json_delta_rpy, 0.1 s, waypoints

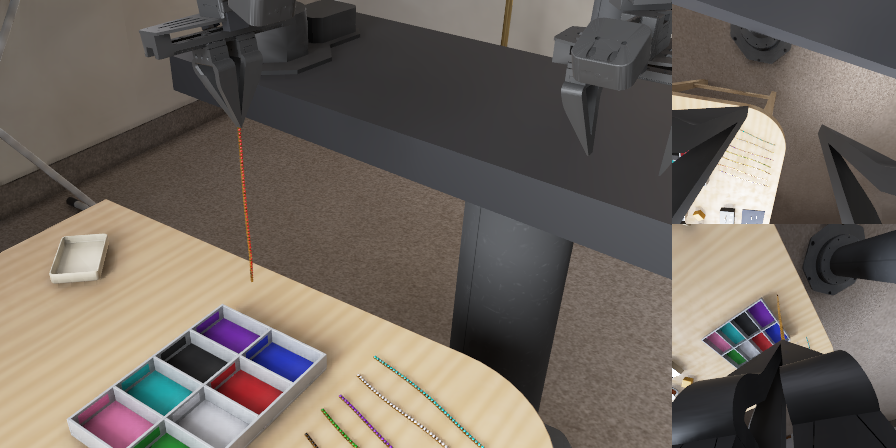R 450 -115 246, -1 17 -98, -98 19 4, 0. L 270 214 242, -3 2 -100, -2 100 2, 66. Camera 892 401 533, -64 -56 -53, -66 76 0

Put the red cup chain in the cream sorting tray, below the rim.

{"right": {"position": {"x": 15.7, "y": -46.7, "z": 0.4}}, "left": {"position": {"x": 0.0, "y": -0.3, "z": 0.1}, "rotation": {"roll": 0.5, "pitch": -0.3, "yaw": -0.1}}}
